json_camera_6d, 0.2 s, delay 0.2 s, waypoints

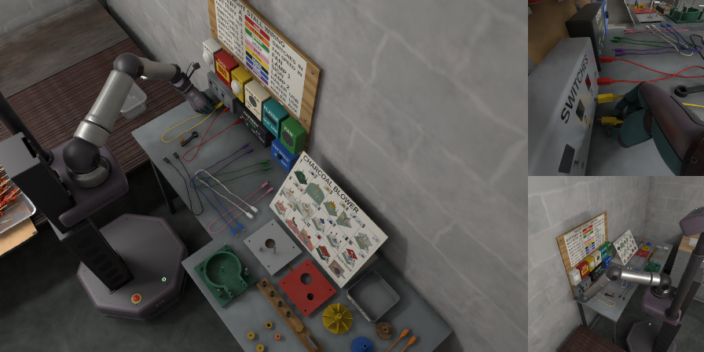R -222 -312 2045, 57 20 80, 36 82 -46, 10, tips 15 29 124, 15 64 126, 6 43 75, -10 40 66, -21 39 60. Base. Camera 1634, 1 -50 -87
{"arm": {"position": [-0.222, -0.312, 2.045], "rotation": [0.744, -0.543, -0.390, 0.356, 0.816, -0.456], "gripper": 0.010, "thumb": [0.015, 0.029, 0.124], "index": [0.015, 0.064, 0.126], "middle": [0.006, 0.043, 0.075], "ring": [-0.010, 0.040, 0.066], "little": [-0.021, 0.039, 0.060]}, "base": [0.000, 0.000, 0.000]}

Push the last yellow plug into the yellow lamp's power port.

{"arm": {"position": [-0.221, -0.312, 2.045], "rotation": [0.745, -0.543, -0.387, 0.360, 0.816, -0.452], "gripper": 0.003, "thumb": [0.014, 0.033, 0.124], "index": [0.016, 0.059, 0.126], "middle": [0.006, 0.044, 0.074], "ring": [-0.010, 0.040, 0.066], "little": [-0.021, 0.039, 0.059]}, "base": [0.000, 0.000, -0.001]}
